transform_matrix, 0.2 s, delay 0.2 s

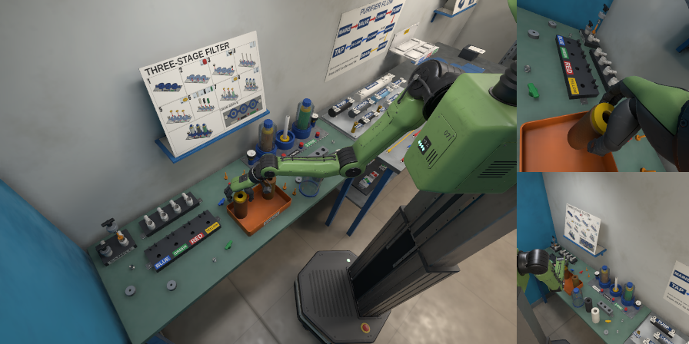R 581 -181 114, 0 0 -100, 100 -7 0, 66, tips 15 6 125, 24 87 125, 6 87 126, -10 41 65. Base. Camera 556 424 1010, -4 -64 -77, -100 3 3
matrix: 0.069 0.998 0.000 0.581 0.998 -0.069 0.001 -0.181 0.001 0.000 -1.000 0.114; gripper: 0.066; thumb: 0.015 0.006 0.125; index: 0.024 0.087 0.125; middle: 0.006 0.087 0.126; ring: -0.010 0.041 0.065
base: 0.000 0.000 0.000

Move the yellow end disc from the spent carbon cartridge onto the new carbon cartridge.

matrix: 0.068 0.998 0.000 0.580 0.998 -0.068 0.002 -0.180 0.002 0.000 -1.000 0.136; index: 0.024 0.088 0.125; ring: -0.010 0.040 0.066
